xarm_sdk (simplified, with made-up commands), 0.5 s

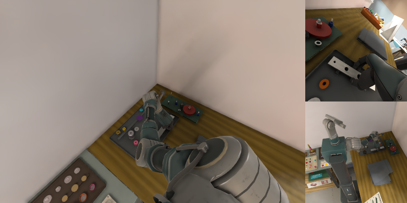R 374 -449 22, 1 0 -100, -99 -15 -1, 25, tips 15 26 124, 24 66 126, 6 67 125, -9 40 59, -21 40 54. Base. Head -46 48. Camera 109 -61 763, 47 -48 -75, -72 -70 0
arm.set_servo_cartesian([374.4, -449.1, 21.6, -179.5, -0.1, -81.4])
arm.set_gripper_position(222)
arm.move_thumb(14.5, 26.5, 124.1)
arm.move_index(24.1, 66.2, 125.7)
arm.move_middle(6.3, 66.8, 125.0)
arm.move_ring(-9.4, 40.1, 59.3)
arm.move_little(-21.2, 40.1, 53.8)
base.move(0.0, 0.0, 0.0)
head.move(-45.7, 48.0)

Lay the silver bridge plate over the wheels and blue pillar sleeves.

arm.set_servo_cartesian([366.4, -456.5, 95.6, -179.3, 0.0, -77.4])
arm.set_gripper_position(93)
arm.move_thumb(16.8, 42.6, 119.9)
arm.move_index(22.9, 57.7, 123.4)
arm.move_middle(5.8, 59.4, 122.2)
arm.move_ring(-9.9, 40.6, 57.2)
arm.move_little(-21.2, 41.3, 51.4)
